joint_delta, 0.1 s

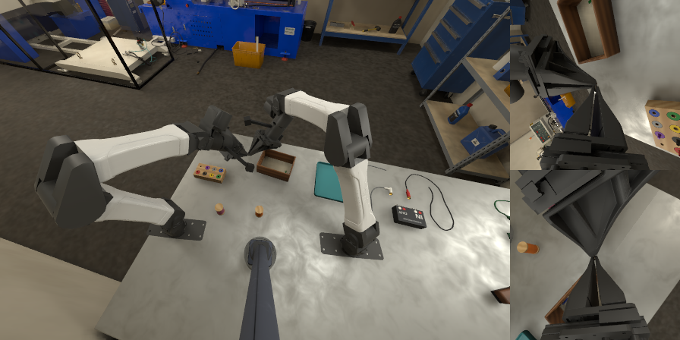R joints 35 41 67 73 52 89, 340 67 106, -36 50 -79, 81 59 0, 4. L joints 32 -18 133 23 90 74, 325 83 116, 57 -35 -74, -45 62 -64, 4. Camera -89 7 633, 55 6 -83, 10 -100 0

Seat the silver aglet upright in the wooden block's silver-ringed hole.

R499504500500494500515 L500500500500500500496
